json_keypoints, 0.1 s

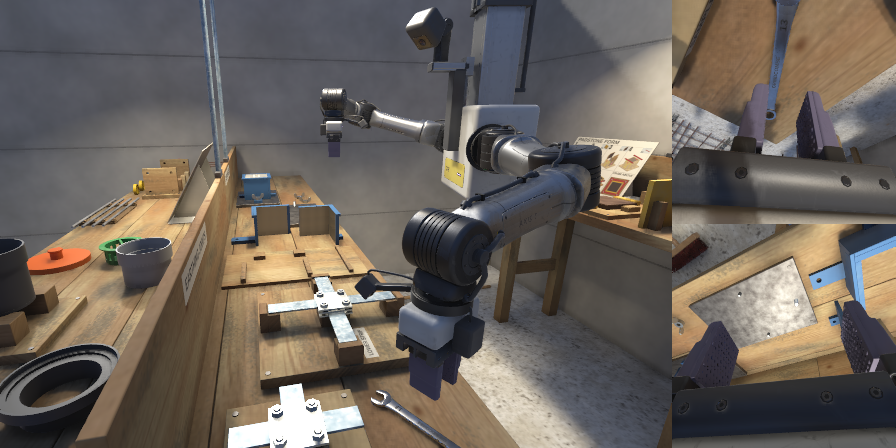R 483 -84 263, 0 0 -100, 0 100 0, 94. L 345 819 81, 0 0 -100, -72 -69 -1, 28. Base. Camera 462 1196 394, 1 -96 -29, -100 -1 0
{"right": {"points": [483.3, -84.0, 383.4, 483.4, -141.0, 263.4, 483.4, -27.0, 263.4]}, "left": {"points": [344.9, 818.8, 201.1, 327.9, 802.7, 80.9, 363.0, 836.1, 81.2]}, "base": [0.0, 0.0, 0.000]}

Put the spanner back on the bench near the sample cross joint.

{"right": {"points": [483.2, -84.1, 383.4, 483.2, -141.1, 263.4, 483.3, -27.1, 263.4]}, "left": {"points": [329.9, 815.2, 249.3, 299.6, 786.4, 129.0, 361.1, 845.2, 129.5]}, "base": [0.0, -0.2, 0.000]}
